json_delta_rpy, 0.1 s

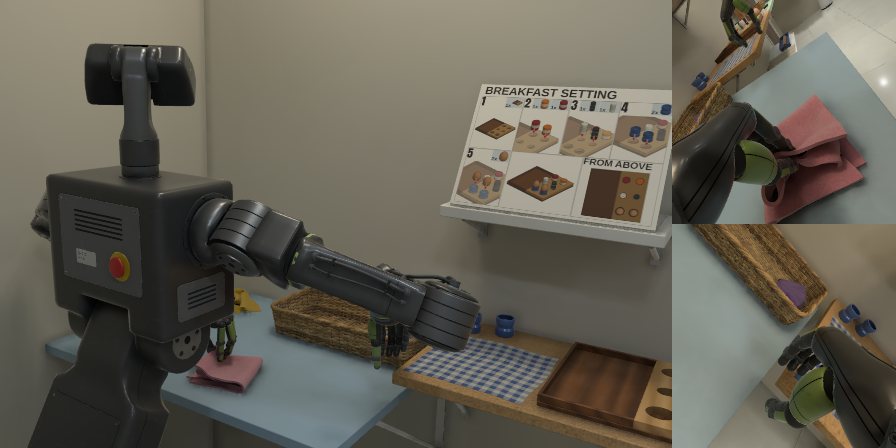R 422 -252 123, 1 1 -100, 96 28 1, 45, tips 15 17 124, 21 76 125, 4 77 125, -12 77 122, -27 79 109. L 350 143 45, 0 -22 -98, -21 95 -21, 1, tips 15 -36 126, 22 -52 126, 2 -51 126, -13 -47 122, -27 -49 109. Base. Camera -708 -872 707, 81 53 -23, 55 -83 2

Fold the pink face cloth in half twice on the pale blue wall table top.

{"right": {"grip": 0.47}, "left": {"position": {"x": 0.7, "y": -2.2, "z": 3.2}, "rotation": {"roll": 3.5, "pitch": 1.8, "yaw": -0.1}, "grip": 0.00}}
